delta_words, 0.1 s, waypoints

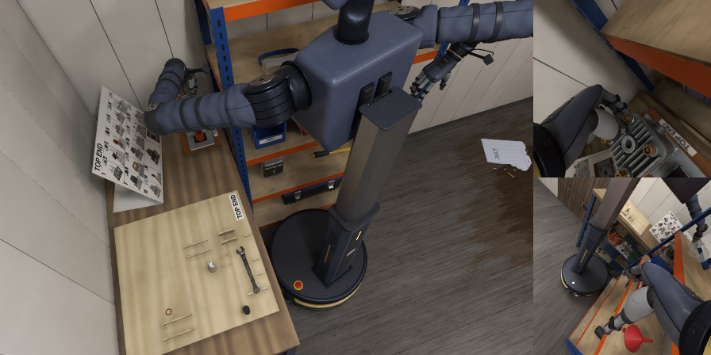R 576 893 955, 0 100 0, -88 0 -47, 96, tips 15 -12 123, 21 106 124, 4 106 125, -13 107 122, -28 104 102. L -336 948 1061, 0 100 0, 8 0 -100, 8, tips 15 -32 124, 24 -58 126, 6 -53 125, -10 -40 66, -22 -39 60. Base. Camera 1135, -3 83 55, 100 4 0

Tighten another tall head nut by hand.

R right 0 tipaway 0t500500500i500500500m500500500r500500500 L right 1 near 1 tipaway 0 close 8t501487497i498509498m500503498r500500498l501500499 B500500500
